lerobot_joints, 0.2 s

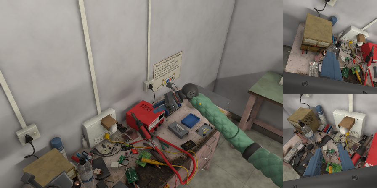R joints 46 32 -24 108 -107 76 -10, 840 -135 377, 43 73 -53, 83 -55 -7, 34. L joints 59 87 -45 134 65 -61 -113, 656 426 436, 77 -11 -63, 10 -95 29, 0. Torso joints 685. Base. Camera 160 386 1095, 68 -43 -59, -54 -84 0
{"right_j1.pos": 45.9, "right_j2.pos": 32.0, "right_j3.pos": -23.5, "right_j4.pos": 108.0, "right_j5.pos": -107.0, "right_j6.pos": 75.6, "right_j7.pos": -9.6, "right_grip.pos": 31, "left_j1.pos": 58.7, "left_j2.pos": 87.4, "left_j3.pos": -44.7, "left_j4.pos": 134.4, "left_j5.pos": 64.6, "left_j6.pos": -61.3, "left_j7.pos": -113.4, "left_grip.pos": 0, "t1.pos": 684.9, "forward.pos": 0.0, "left.pos": 0.0, "turn_left.pos": 0.0}

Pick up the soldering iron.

{"right_j1.pos": 42.0, "right_j2.pos": 32.5, "right_j3.pos": -23.4, "right_j4.pos": 110.7, "right_j5.pos": -109.7, "right_j6.pos": 74.3, "right_j7.pos": -9.1, "right_grip.pos": 31, "left_j1.pos": 57.5, "left_j2.pos": 79.3, "left_j3.pos": -46.8, "left_j4.pos": 134.5, "left_j5.pos": 54.7, "left_j6.pos": -66.3, "left_j7.pos": -110.2, "left_grip.pos": 0, "t1.pos": 685.9, "forward.pos": -0.3, "left.pos": 0.0, "turn_left.pos": 0.0}
